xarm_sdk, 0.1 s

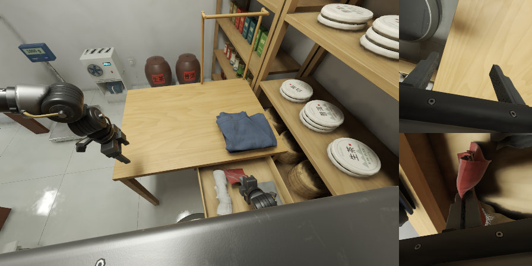R 325 -256 768, 69 0 -72, -72 1 -69, 3. L 457 249 960, 3 -14 -99, 99 17 0, 81. Base. Head -9 54. Camera 122 -11 1503, 58 -9 -81, -15 -99 0
right.set_servo_cartesian([324.7, -256.0, 768.0, -136.2, 0.2, -90.2])
right.set_gripper_position(26)
left.set_servo_cartesian([457.2, 249.0, 959.7, 179.9, 8.2, 99.8])
left.set_gripper_position(623)
base.move(0.0, 0.0, 0.0)
head.move(-8.5, 54.4)

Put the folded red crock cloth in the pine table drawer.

right.set_servo_cartesian([318.4, -259.0, 766.2, -137.8, -0.1, -90.3])
left.set_servo_cartesian([457.2, 248.9, 959.7, 179.9, 8.2, 99.8])
head.move(-8.6, 54.3)
